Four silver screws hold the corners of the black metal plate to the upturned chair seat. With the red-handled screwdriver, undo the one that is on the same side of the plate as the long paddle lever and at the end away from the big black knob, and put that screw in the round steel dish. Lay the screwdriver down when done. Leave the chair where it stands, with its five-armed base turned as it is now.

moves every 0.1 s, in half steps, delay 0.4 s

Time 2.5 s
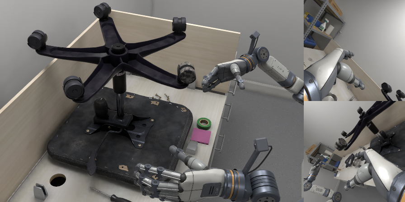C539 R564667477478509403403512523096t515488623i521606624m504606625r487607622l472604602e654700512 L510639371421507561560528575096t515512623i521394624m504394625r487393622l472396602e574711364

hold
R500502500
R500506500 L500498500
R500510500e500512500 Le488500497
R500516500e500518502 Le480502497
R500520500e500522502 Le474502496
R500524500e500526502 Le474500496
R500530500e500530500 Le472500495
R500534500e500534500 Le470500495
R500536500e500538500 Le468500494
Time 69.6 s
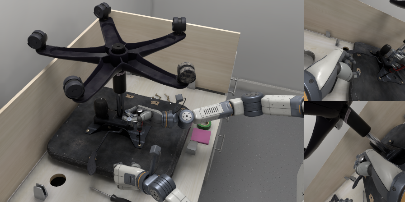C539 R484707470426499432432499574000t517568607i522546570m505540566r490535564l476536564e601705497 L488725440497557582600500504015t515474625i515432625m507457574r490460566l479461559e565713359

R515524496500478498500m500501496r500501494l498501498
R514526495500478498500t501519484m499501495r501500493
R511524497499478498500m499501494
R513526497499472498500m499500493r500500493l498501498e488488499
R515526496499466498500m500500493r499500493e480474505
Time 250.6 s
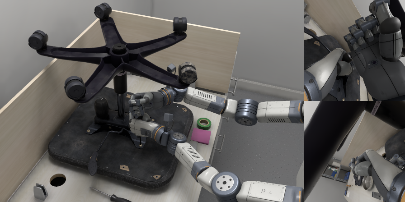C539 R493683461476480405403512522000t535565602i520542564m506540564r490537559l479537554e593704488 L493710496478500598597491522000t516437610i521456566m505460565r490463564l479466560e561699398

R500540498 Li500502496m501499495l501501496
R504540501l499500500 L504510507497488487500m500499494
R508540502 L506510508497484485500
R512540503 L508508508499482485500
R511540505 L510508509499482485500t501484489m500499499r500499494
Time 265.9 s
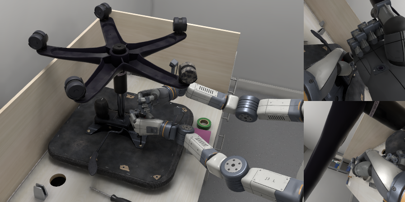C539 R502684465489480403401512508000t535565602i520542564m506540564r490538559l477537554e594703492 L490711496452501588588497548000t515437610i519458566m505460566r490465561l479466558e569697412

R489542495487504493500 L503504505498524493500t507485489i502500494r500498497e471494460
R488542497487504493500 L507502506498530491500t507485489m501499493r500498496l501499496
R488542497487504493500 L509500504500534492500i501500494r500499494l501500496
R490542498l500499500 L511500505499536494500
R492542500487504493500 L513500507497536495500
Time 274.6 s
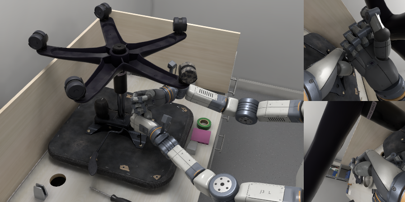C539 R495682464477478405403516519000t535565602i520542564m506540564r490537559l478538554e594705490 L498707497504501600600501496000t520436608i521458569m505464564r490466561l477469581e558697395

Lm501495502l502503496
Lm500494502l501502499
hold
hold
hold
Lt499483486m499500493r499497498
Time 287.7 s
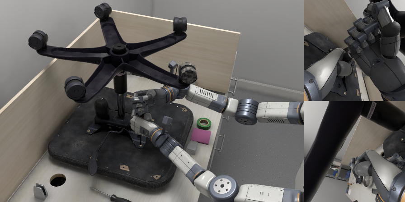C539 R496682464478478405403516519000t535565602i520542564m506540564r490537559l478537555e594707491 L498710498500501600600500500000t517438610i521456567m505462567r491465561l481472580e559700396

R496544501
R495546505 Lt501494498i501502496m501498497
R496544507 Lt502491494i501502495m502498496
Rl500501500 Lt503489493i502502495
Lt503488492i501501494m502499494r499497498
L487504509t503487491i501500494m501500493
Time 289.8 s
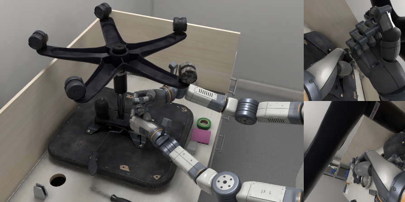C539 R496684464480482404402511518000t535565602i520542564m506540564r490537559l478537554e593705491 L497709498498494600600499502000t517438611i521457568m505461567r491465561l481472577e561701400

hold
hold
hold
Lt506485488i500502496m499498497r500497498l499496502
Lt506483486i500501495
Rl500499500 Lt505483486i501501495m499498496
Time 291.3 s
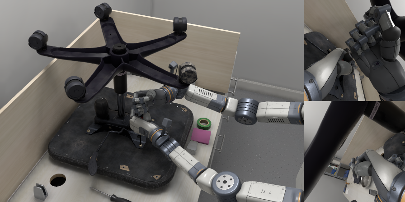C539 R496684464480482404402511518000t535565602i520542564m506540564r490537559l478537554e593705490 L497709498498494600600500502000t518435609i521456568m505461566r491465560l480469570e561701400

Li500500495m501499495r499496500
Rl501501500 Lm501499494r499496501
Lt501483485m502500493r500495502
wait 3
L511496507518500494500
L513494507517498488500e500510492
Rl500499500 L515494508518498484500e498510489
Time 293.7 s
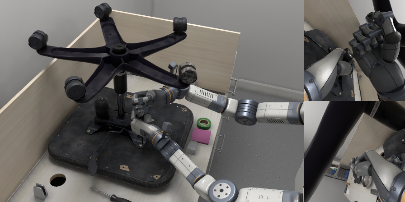C539 R496683462478481404403514519000t535565602i520542564m506540564r490537559l478537554e594707491 L498708495498488599600496502000t517434608i521455568m505460567r491464561l481470564e559703394

R502492511488500497500 L490506508489496502500
L491506510487494501500
L492506508489494502500
L495504505
R500502502
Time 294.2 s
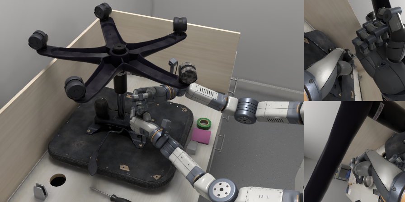C539 R496679463478478405403515519000t535565602i520542564m506540564r490537559l478537554e594706492 L497707496497491600600495503000t516434608i521455568m505460566r491464561l481470564e559702394

L498502500498500500500
R500500500 L500500500
hold
hold
hold
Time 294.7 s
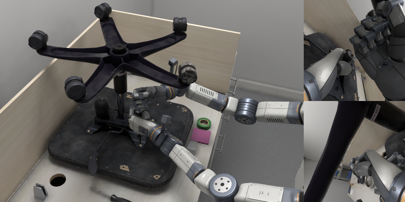C539 R496679464478476406403516519000t535565602i520542564m506540564r490537559l478537554e594706492 L495708498494497600600497506000t516434608i521455568m505460566r491464561l481470564e559700397

hold
L498502500
hold
hold
hold
R503500503 L508500502499500506500e497494495
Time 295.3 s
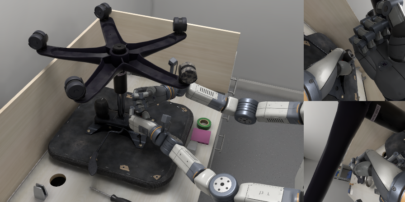C539 R496679464478476406403516519000t535565602i520542564m506540564r490537559l478537554e594706491 L495708498494498600600497506000t516434608i521455568m505460566r491464561l481470564e559700397

R505498503 L518500502495500511500
R507498504 L519502505492500515500
R505500503 L517504506493500513500
L511504507496502507500
hold
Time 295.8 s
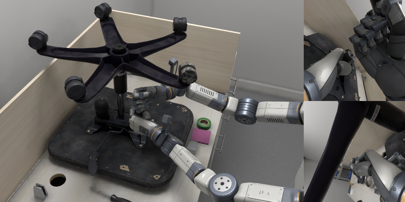C539 R496678464478476406403516519000t535565602i520542564m506540564r490537559l478537554e595706492 L497709498494499600600501506000t516434608i521455568m505460566r491464561l481470564e559699396

L500500500500500502500
hold
hold
hold
hold
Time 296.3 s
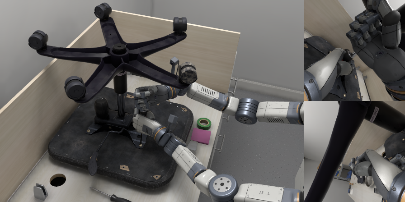C539 R497679465478476406403516519000t535565602i520542564m506540564r490537559l478537554e595707492 L499709499494502600600507505000t516434608i521455568m505460566r491464561l481470564e559700396

L500498500
hold
L500498500
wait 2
L500502500
L500508500
L500512500
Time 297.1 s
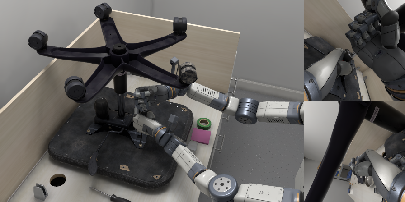C539 R497678465478476406403516519000t535565602i520542564m506540564r490537559l478537554e595707492 L499709499494502600600508505000t516434608i521455568m505460566r491464561l481470564e559700396

L500512500
hold
L500500500
hold
hold
hold
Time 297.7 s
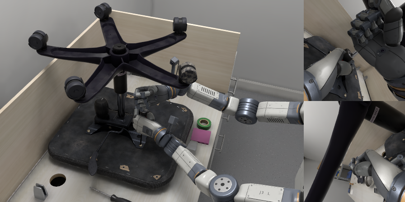C539 R497678465478476406403516519000t535565602i520542564m506540564r490537559l478537554e595707492 L499710499494502600600508505000t516434608i521455568m505460566r491464561l481470564e559701397

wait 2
R500510500
R500522500
R500524500500500498500
R500520500
R500520500
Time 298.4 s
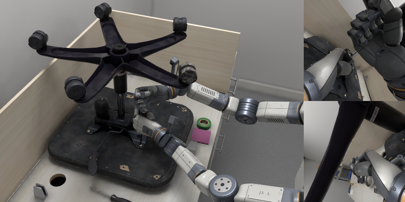C539 R497679465478476406403516519000t535565602i520542564m506540564r490537559l478537554e595707492 L499710499494502600600508505000t516434608i521455568m505460566r491464561l481470564e559701396

R498524500
R498532501
R498536501
R497538503
R495536505497500497500
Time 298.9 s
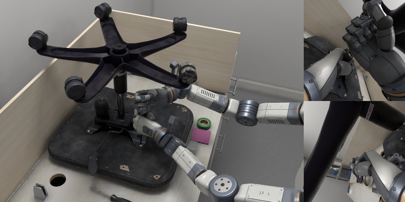C539 R497682465478476405403516519000t535565602i520542564m506540564r490537559l478537554e596708492 L499710499494502600600508505000t516434608i521455568m505460566r491464561l481470564e559701396

hold
hold
R496538507
R496542507
hold
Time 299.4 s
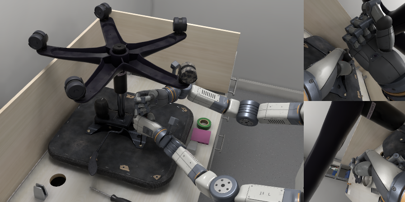C539 R498683464477479405403515520000t535565602i520542564m506540564r490537559l479538554e596709492 L500710498496501600600508504000t516434608i521455568m505460567r491464561l481470564e559701396

Lt503484487i500503497m501499496r499498496
Lm501499495
L495502505497496497500t503484487i501503497m502500493r498499495
hold
hold
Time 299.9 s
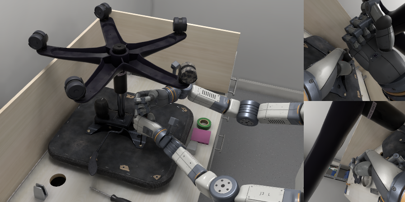C539 R498683463476480405403515521000t535565602i520542564m506540564r490537559l479538554e596709492 L500710498496500600600509504000t517434608i521455568m505460567r491464561l481470564e559701396

L489498503502484499500i499503497r500497498
Rl499500501 L483496502506472499500
L481496502508468500500
L483496502509470498500
Rl499500500 L487498501507478498500i499502496m499498497r501496501
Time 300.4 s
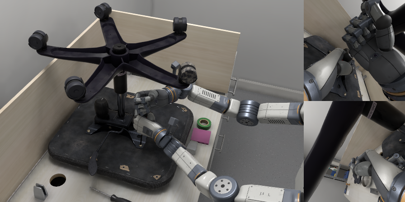C539 R497683463476480405403515521000t535565602i520542564m506540564r490537559l479538554e596709492 L500710498496500600600509504000t518435608i522455568m506460567r489465559l480470563e559701396

Li499501495m498498496r501495502
Lt503484487i499500495
Li500500495m499499495r501495503
Lm501499495
L495500503506494493500i501500495m502499494
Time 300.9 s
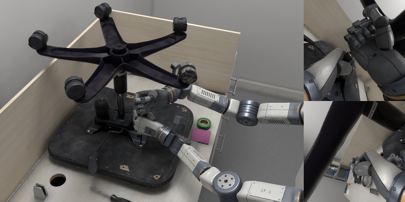C539 R497683463477480405403514520000t535565602i520542564m506540564r490537559l478538555e596708492 L496709498477494597597510524000t517435608i521456568m505461566r490466558l480470563e563703402

L495500503506494491500
L497500505507494489500
L497500505507494487500
Rl500499500 L499500506507494487500
L499500506510494486500i499502496m500498497r498497500
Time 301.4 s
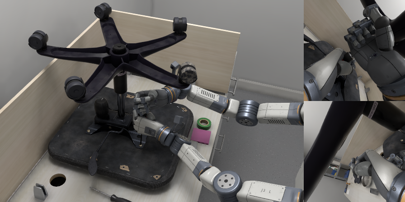C539 R497683463478480404403513519000t535565602i520542564m506540564r490537559l478538555e595708491 L496709498475494597596508525000t517435608i521456568m505461566r492466560l480470563e563703402

L499500506510494484500i499501496r498496500
L499500506510494484500i498500495r497496501
L500500508508494485500t502484487m500498496r498495502
Rl499500499 Lt501484486m501499495r499495503
Li500500495r501495503
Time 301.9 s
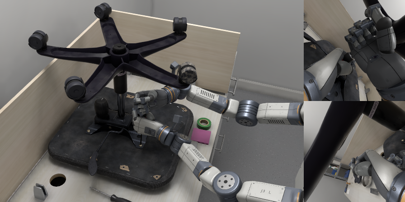C539 R497683463479480404403513519000t535565602i520542564m506540564r490537559l478537555e595708491 L495709497474494596596504526000t517435609i521456568m505461566r490466559l480470564e563703402

hold
hold
L500500508508494483500
Rl499500501 L500500508509494482500
L502500509509494480500t503484487i501501495m500498497r500500493
L502502509509494480500i502500495m501498497r500500493
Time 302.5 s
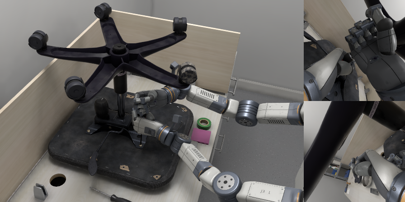C539 R497683463479480404403513519000t535565602i520542564m506540564r490537559l478537554e595708491 L495709497474494596596504526000t516435608i520456568m505462566r490466562l480469564e563703402

Lt502484487
Lm502498496r501500493
Lt501484486
L503500511509496480500i500500494m502499495
hold
hold
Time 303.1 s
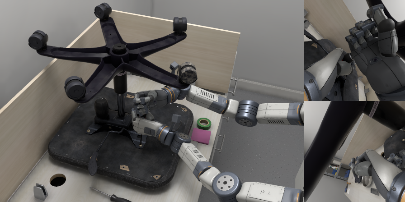C539 R497683463479480404403513518000t535565602i520542564m506540564r490537559l478537555e595708491 L495709497473494596596501527000t517435608i522457568m505462566r490464563l480469564e563703401

L503502511509494480500
L503504511510492478500
L503504511510492476500
Rl500501500 L503504511510492476500
L505504512510494476500
L505504512
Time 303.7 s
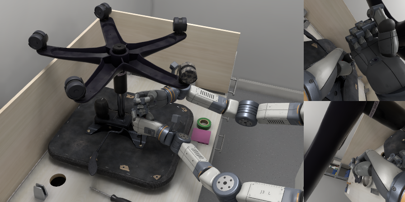C539 R497683463479480404403513518000t535565602i520542564m506540564r490537559l478537555e595708491 L495709497473494596596501527000t517435608i521457568m506462566r491464563l480469564e563703401

hold
Rl500499500 Lt503484487i499500495m499497497r499499495
L503504511510490476500t502484487r499500494
L494504507510470476500i498499495m498498497r499500493
L487506501512450474500
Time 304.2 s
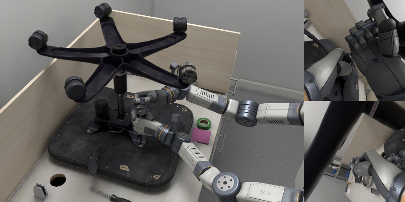C539 R497683463480480404402513518000t535565602i520542564m506540564r490537559l478538555e595708491 L494709497472494596596500528000t517435608i521457568m506462566r491464563l480469564e563703401

L489506502512450474500i499500495m501498496
L497508503510468476500m502498496r501499493
hold
hold
hold
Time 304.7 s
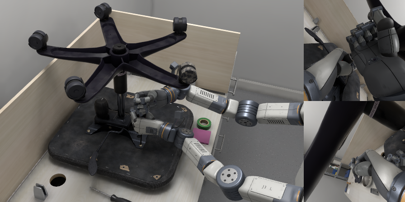C539 R497683463480480404402512518000t535565602i520542564m506540564r490537559l479538554e595708491 L491709495452493588588499548000t516436608i520458568m504462566r490466562l480469565e568701411

R497542514 L504506507511494482500
R497542512 L502506507505496487500
R496542509 L501506504502498490500
R496542509 L500504502499500494500t503484487i501500495m500498498r500497499
R494542507 L498504500499500496500i502500495m501497498
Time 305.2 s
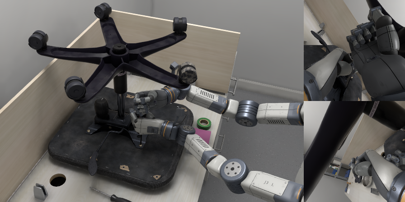C539 R497683463480480404402513518000t535565602i520542564m506540564r490537559l479538554e595708491 L490709495449494586586499551000t516436608i520458568m505462566r490466561l480469565e570701412

R494542507 L496504499496502499500r499496500
R494542507 L500504500494512499500i502500495e478500474
R495542505 L502504500494520499500m501498497r499497498
L504504501494526499500i500500495m501498496r499499495
L504504501492530500500
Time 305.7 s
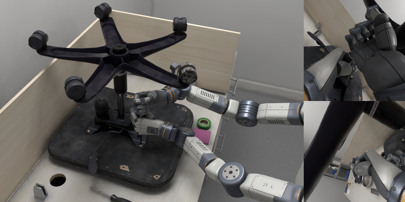C539 R497683462478480404403513519000t535565602i520542564m506540564r490537559l479538555e595708491 L491709495454495588588504547000t517435608i521457568m505461566r491465562l480469564e568702410

R494542507 L506504499489532502500
L504506499489532502500t503485488i499503497m499500498r500499495
L500506498492522500500i498503497m499500496r501500493
Lt504486487i497504498m499500494
Lt503485487m499500493r501500493l501500499
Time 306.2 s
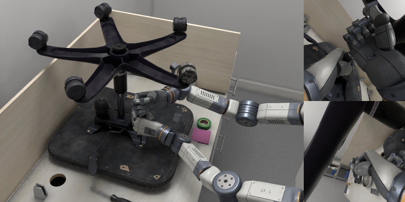C539 R497683462478480404403514520000t535565602i520542564m506540564r490537559l479538555e595708491 L495710497477498597597507524000t517434607i522455567m506460566r490464564l481470563e561702399

Li498505499m500500493
L491506496490500500500t502485488i500505499m501500493r500500493
R497540505 L491508494487502501500
L491508494485502504500
R499540504 L491508494485500504500
R499540504 L489510495482500506500i500502496m500501497l501500499
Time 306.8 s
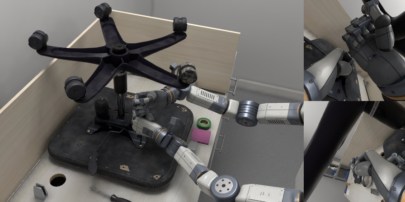C539 R496683462477481405403514520000t535565602i520542564m506540564r490537559l479538555e595708491 L497709497486498599599508514000t517434607i520455567m505459566r491464564l481470563e560702397

R498540501l500499500 L487510495480500505500t502484487i501501496m500501495r499500493l501500497
L485510492480500505500t501484487m500500494l501500496
R498540500 L485510492480498505500m500500493r498500492
R498540500 L485510492480498505500t500484487i500503497r498500492l501500498
Rl499500500 Li499503497
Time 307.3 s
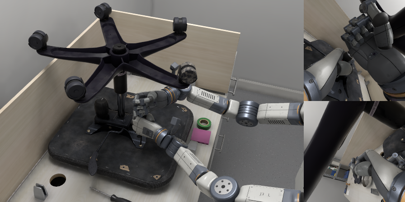C539 R497683461477481405403514521000t535565602i520542564m506540564r490537559l478538555e595709491 L497710497487501599598513513000t517434607i521455567m505460566r491464565l481470562e560702396

hold
hold
L482512491479498501500
L480514491475498500500
L480514489475498502500
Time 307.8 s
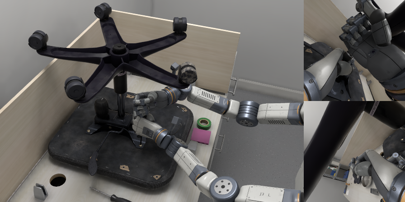C539 R497683461477481405403514521000t535565602i520542564m506540564r490537559l478537555e596709491 L497710497487503599598515513000t516434607i521455567m505460567r490465566l481471561e560702396

R496540499 L480514489476498504500
L479514487476498504500
L479514487476500504500t503485487m500499495
Lm500500493
Lt503485488i500503498
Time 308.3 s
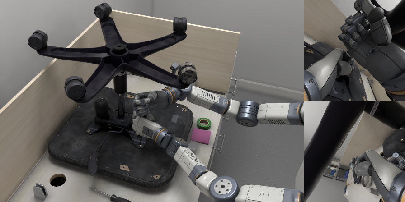C539 R497683461477481405403514521000t535565602i520542564m506540564r490537559l478537555e596709491 L497711497486507599598515513000t517434608i521455567m505460567r490465567l481471561e559702396

Rl500501500 Lt502485488i499504498
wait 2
R497540497 L479516487476498504500
R497540495 L477520484472498504500
L477522484472500504500
R496540493l500499500 L476522482472500504500
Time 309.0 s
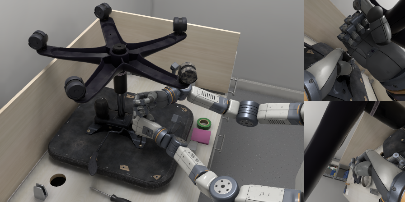C539 R497683461477482404403514521000t535565602i520542564m506540564r490537559l478538554e595709491 L497711497486509599598516512000t517434608i521455567m506460567r490465568l481471562e559701395

R496540491 L476524482470500503500
R497540489 L474526481470500503500i500502496m499499495
L474526481472500504500t501484488m499500494
Lt501484487m498500492
R494540490l500500499 L476524482t500484487m497500493
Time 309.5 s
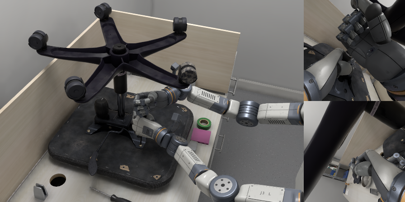C539 R497683461477482404403513521000t535565602i520542564m506540564r490537559l478538555e595709491 L497712496485513598598516513000t518435608i521456567m506460568r490465569l482472563e558700395

Li499503497
Lt499484487
L474524481474498504500
L466524477474476504500
L457524475472452504500
Rl500500501 L454526470470438503500e527498556
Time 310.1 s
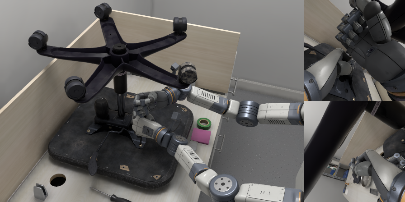C539 R497684461478483404403512520000t535565602i520542564m506540564r490537559l478537554e595709491 L497713496485515598598515513000t517434608i521455567m505461568r490465569l482472564e558699395

L457526467471438501500e545510569
L467528467471458501500t504485488m502498496e532508547
L474528471470480503500i500500495m503499496
Lm503499495
Lt503484487m503499494
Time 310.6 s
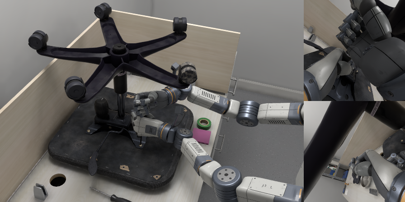C539 R497684461477483404403513521000t535565602i520542564m506540564r490537559l478537554e595709491 L492713495455517588589512544000t516435609i521456568m504463568r491467568l482472564e565699407

L478526472472488504500
L475526469473478502500t502484487m501499494
Rl500501500 L473526469473470502500
L475526469473474502500
hold
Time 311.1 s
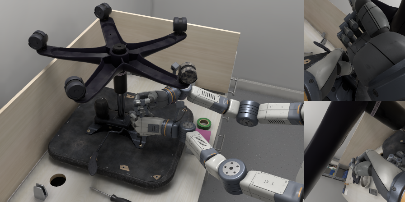C539 R497684461477483404403513521000t535565602i520542564m506540564r490537559l478537555e595709491 L490713494446518582584512552000t518436609i521457568m507464568r491468567l482472565e567699410

hold
hold
R496538491 L484522482481504502500
R496538493l501499500 L488518489491514502500
R493538496 L490514491498518501500
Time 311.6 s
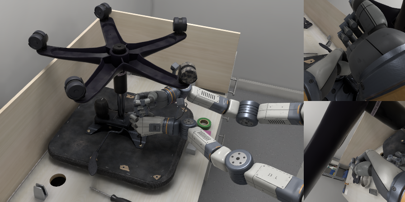C539 R497684461478483404403512520000t535565602i520542564m506540564r490537559l478538555e595708491 L489713493438518576578512561000t517436609i521457568m506464567r491468567l482472566e572697417

R493538502 L492512498502522500500i499501495m499497498
R495536505 L495510503506524501500t501483487i499500495
R494536507 L499508504508528500500t500483486m498497498
R494536509 L501508506511532498500r499498493
R494538509 L504506507511536497500i500500495m500498497r499499493l502500498
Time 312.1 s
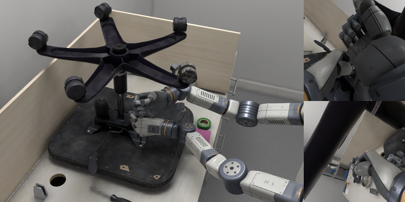C539 R497684461479482404403512519000t535565602i520542564m506540564r490537559l478537555e595708491 L490712494447512584585509552000t517436609i521457568m506464567r490468566l481471563e567699410

R494538507l500500499 L507506506510538494500i501500495m502498496
R494536507 L509504504508540494500
L510506502505540495500
L510506502501538494500t504485488i500504497e485488478
L506508499499528494500i500505498m501500495r499499496e485482484
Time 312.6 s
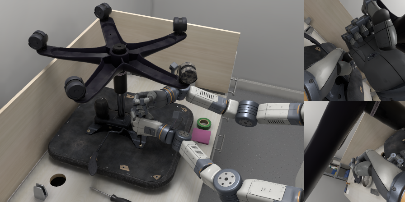C539 R497683462479481404403513519000t535565602i520542564m506540564r490537559l479537554e594708490 L494710497473500596596504527000t516435607i520455567m504461566r489467563l481470560e562702401

Lm502501494
R497534505l499500500 L497506497501502496500i499505499m502500494
R495532505l499500501 L493504496503490497500t502485488m502500493
R497522505 L495506495502490499500m501500493
R497510505 L501506496502498499500
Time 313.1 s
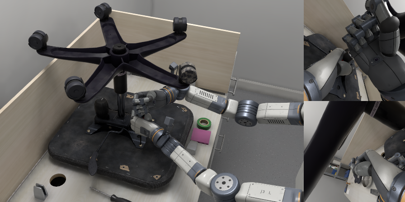C539 R496683462480480404402512518000t535565602i520542564m506540564r490537559l478537554e594707490 L497710498496499600600502504000t517434607i521455567m505459566r489467559l481471559e560700398

R497494505 L503506497
R497478503
R500474502l501500500 L505506497
R502484500
hold
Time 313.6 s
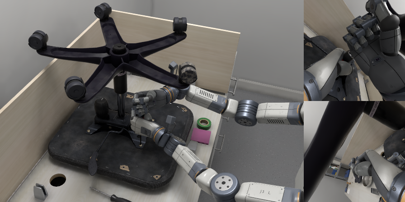C539 R496682463478479405403516519000t535565602i520542564m506540564r490537559l478537555e594707491 L496710498488499599599502512000t517435607i521456567m506459566r489467558l481471559e560701398

hold
hold
Rt499493506i500494513m500500501
Rt497478518i500501542m500501504r500501501
Rt491446524i499532560m500502507r500500502l500500501
